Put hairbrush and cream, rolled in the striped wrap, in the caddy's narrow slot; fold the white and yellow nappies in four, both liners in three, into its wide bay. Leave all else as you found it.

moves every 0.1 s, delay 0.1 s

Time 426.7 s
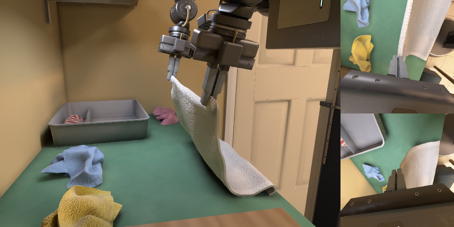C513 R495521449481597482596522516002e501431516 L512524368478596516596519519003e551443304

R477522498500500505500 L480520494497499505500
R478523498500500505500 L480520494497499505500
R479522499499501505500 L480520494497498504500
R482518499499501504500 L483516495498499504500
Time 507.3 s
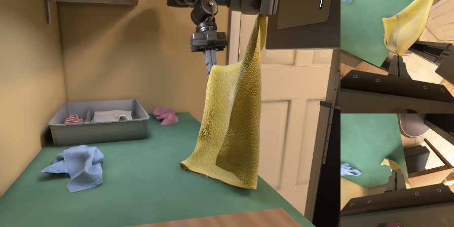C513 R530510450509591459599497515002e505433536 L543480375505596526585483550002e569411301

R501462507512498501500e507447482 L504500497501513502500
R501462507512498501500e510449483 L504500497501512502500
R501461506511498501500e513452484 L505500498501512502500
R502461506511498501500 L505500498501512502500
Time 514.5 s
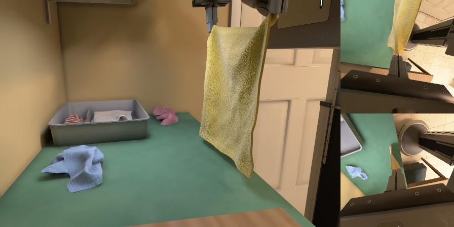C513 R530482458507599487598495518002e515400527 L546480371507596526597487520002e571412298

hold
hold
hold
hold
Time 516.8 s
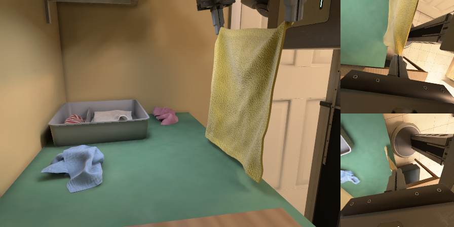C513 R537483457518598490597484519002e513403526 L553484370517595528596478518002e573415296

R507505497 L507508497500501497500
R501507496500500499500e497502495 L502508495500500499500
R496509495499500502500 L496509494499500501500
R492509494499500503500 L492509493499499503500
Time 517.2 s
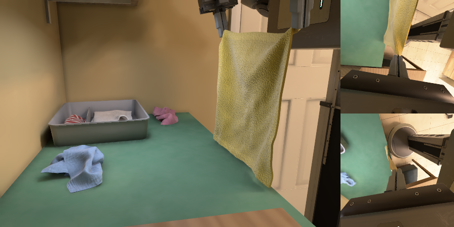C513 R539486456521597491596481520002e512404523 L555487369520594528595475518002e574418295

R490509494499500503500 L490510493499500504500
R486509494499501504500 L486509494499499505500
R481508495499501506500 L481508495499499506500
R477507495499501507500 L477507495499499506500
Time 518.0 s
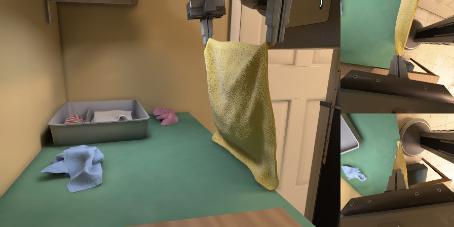C513 R525492451508599488598495519002e509407519 L541493364506596526597489520002e572421294

R476513496498500507500 L475513495498499508500
R476517496499501506500 L475517496498499508500
R476520496499501506500e494512494 L476520496499499508500
R476522495499501506500e494512493 L476522495499499509500
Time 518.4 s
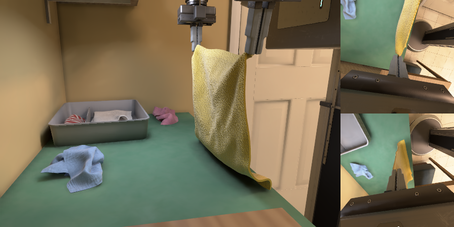C513 R514499449499599486598504518002e507412517 L531500362495597524598499521002e568425295

R476522495498500507500 L475523495499499509500
R476522495499500507500 L475523495498499509500
R476523496499500506500 L475522496498499508500
R476522496499500506500 L476522496499499508500
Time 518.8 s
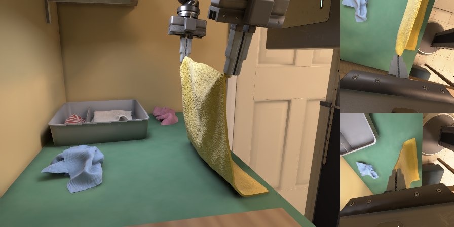C513 R506506447491598485598511518002e505416515 L522508360486597522597509522002e566430295

R475522496498501506500 L476522496499499507500e493514502
R476522496498501507500 L476522495499499506500e494512501
R476522496499500507500 L476521496499499506500
R476522496499500506500 L476521496499499506500
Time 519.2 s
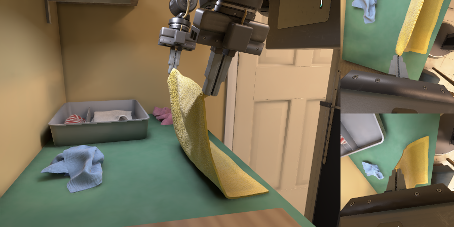C513 R497515446484597483597519517002e502424514 L513517359477595521596518523002e563435296

R475521496499500506500 L475522496499499507500
R476520496499501506500 L475521495499499507500
R477519496499501506500 L476519495499499506500
R478517496498500506500 L477517496499499506500
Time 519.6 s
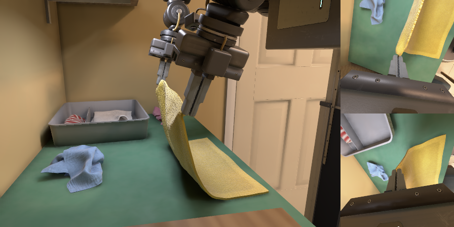C513 R487523444477596482595526516002e500431512 L503525357469593519594526524002e560442297

R478517496498500506500e498512498 L478516496499500506500
R477516496499500506500e498511496 L478516496499500506500
R478515496499501505500 L478514496499499505500
R482512496499501504500 L482512496499499504500
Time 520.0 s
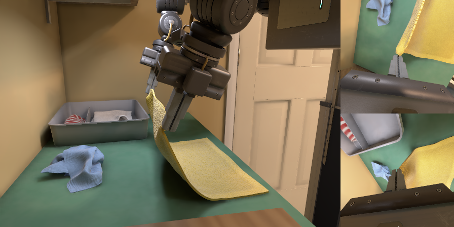C513 R477531442469593481593534515002e499438510 L493532355462591517591533525002e557448299

R487510498499500503500 L486509497499499503500
R492504499 L493505499500500502500
hold
R500499500500500501500 L500500500500500501500
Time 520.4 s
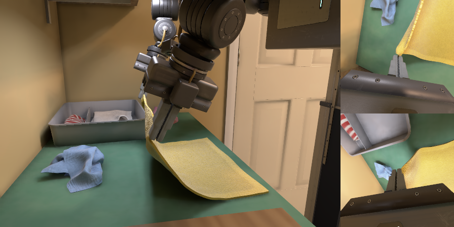C513 R473533442467592480592536515002e499441510 L489535354460590517590536525002e556450300

hold
L500500500
hold
hold
hold
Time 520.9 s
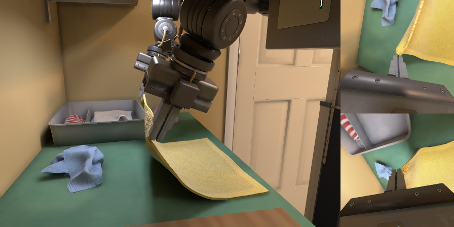C513 R473533442466592480592537515002e499441510 L489535354459590516590536525002e556450300

hold
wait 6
R505500501 L506499502
R510499503500501500500 L513499504500500499500
R517498505500501499500 L521498506
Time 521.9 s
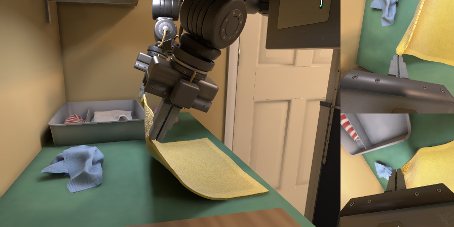C513 R474533442466592480592537515002e499441510 L490535355459590516590536525002e556450299

R521498507500500498500 L526498507501500498500
R524499508500500498500 L530500508501500498500e507495494
R526501508500500498500 L531502508500501498500e506497495
R527503507500500497500 L531504509500501498500
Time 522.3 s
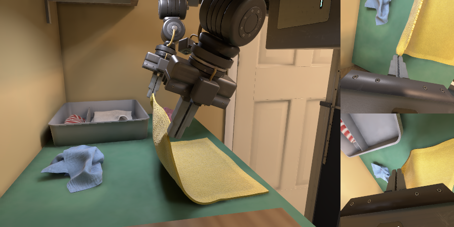C513 R483533444468593480593535515002e499440513 L501534358462591517591534525002e559449297

R529506508499500497500e500502504 L532507509500500497500
R530506508499500497500e500503504 L531508509501500497500
R531508509499499497500e500504504 L531510509
R530510509499499497500 L531511509500501498500
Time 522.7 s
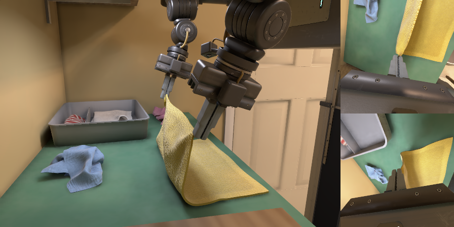C513 R492534447471593479594532514002e499440514 L511536361464592518592531525002e561450296

R528510509 L529511509500500497500
R526514508499500497500 L527514508500500497500
R524517507499500497500 L523517507501500497500
R523520506499499497500 L522519507
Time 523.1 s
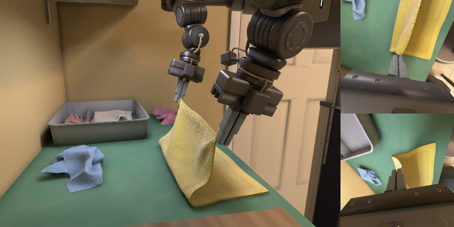C513 R503539450474594478594529515002e499444515 L522541364467593518593528524002e561453296

R522521506499499498500 L520519507501501498500
R522521507499499498500 L521520507500501498500
R521521507499500497500 L520520506500500498500
R519521506499500497500 L518520506500500498500
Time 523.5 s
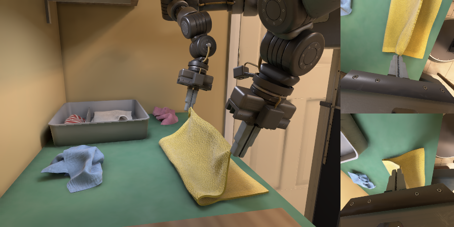C513 R512547453478595477595526515002e499452517 L531549367470594519594525524002e562460296

R516521505499500498500e502521505 L515519505501500498500
R513521504499500498500e503520506 L512520504501501498500
R511521503499499498500e504520507 L510519502500500498500
R510520503 L509519503500500498500
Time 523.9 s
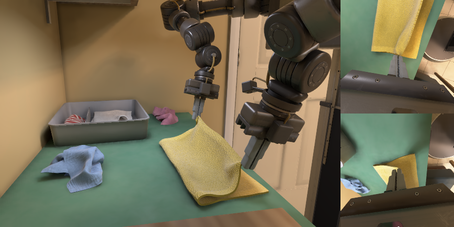C513 R519556455481595475596523515002e501463519 L537557369473594520595522524002e563468297

R509520503499500498500 L509518503
R508519503 L507517503
R506518502 L505516502500500499500e502511502
R505516502 L504515502e500508502
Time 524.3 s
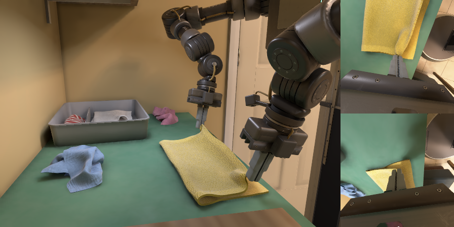C513 R522563456483595474597521515002e502469522 L540564370475595520595520524002e564472297

R503515502 L503514500
R503512501 L502511501
R501508500 L501508501
R501504500
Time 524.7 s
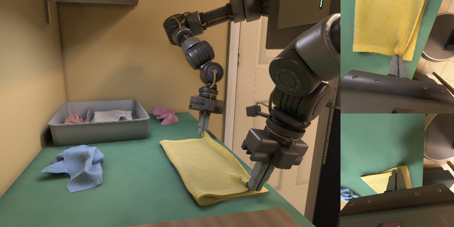C513 R524569457483595474597521515002e504475523 L541569370476595520595519524002e565476298

L501502500
hold
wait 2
R502501501
R504501502
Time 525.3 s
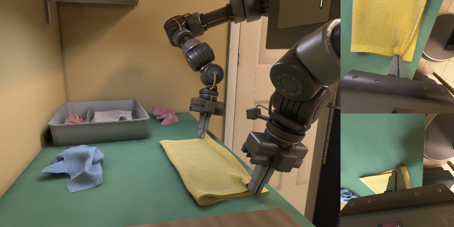C513 R524570456483595474597521515002e504475523 L541570370476595520595520524002e565477298

R506501503 L501500500
R505501503
R503501502
hold
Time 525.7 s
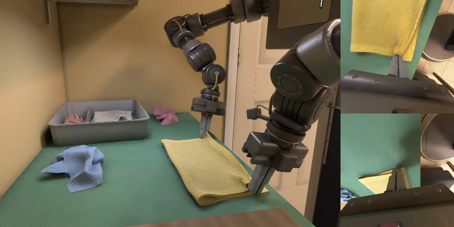C513 R526570457483595474597521515002e505476524 L542570370476595520595520524002e565477298

hold
R502500501500499500510 L502500499500500500510
R503500501500499500508 L503500499500500500508
hold
